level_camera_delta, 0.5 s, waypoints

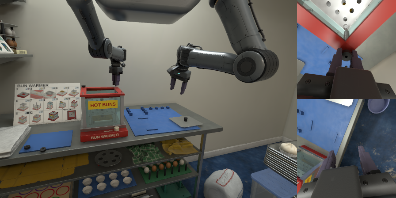R 171 163 893, -4 94 34, 77 24 -59, 56. L -230 189 1163, 0 100 0, -77 0 64, 23. Base. Camera 482, 1 25 97, 100 -5 0

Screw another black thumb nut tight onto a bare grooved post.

R500500500 L501509500500500500477 B500500500
